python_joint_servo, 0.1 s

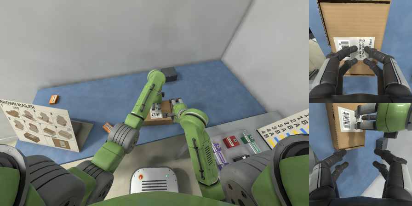R joints -15 -51 57 117 25 -98 36, 442 -128 207, 67 8 -74, 74 9 67, 66, tips 19 -41 147, 18 41 147, -18 40 147, -18 -41 146. L joints -27 8 55 43 49 -134 -102, 524 -25 113, 1 0 -100, 100 3 1, 14, tips 18 15 147, 18 -15 147, -18 -15 147, -18 15 147. Torso joints 740. Base. Head -2 56. Camera 104 -3 774, 56 -2 -83, -3 -100 0
right.servo_j([-0.254, -0.890, 0.999, 2.043, 0.431, -1.706, 0.630])
right.gripper.move(0.066)
right.move_thumb(0.019, -0.041, 0.147)
right.move_index(0.018, 0.041, 0.147)
right.move_middle(-0.018, 0.040, 0.147)
right.move_ring(-0.018, -0.041, 0.146)
left.servo_j([-0.468, 0.139, 0.964, 0.748, 0.864, -2.337, -1.776])
left.gripper.move(0.014)
left.move_thumb(0.018, 0.015, 0.147)
left.move_index(0.018, -0.015, 0.147)
left.move_middle(-0.018, -0.015, 0.147)
left.move_ring(-0.018, 0.015, 0.147)
torso.move(0.740)
base.move(0.000, 0.000, 0.000)
head.move(-0.033, 0.978)

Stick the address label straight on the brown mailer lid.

right.servo_j([-0.254, -0.888, 0.999, 2.041, 0.431, -1.705, 0.630])
right.move_middle(-0.018, 0.041, 0.147)
left.servo_j([-0.500, -0.007, 1.076, 0.806, 0.900, -2.388, -1.709])
left.gripper.move(0.013)
left.move_thumb(0.019, 0.014, 0.147)
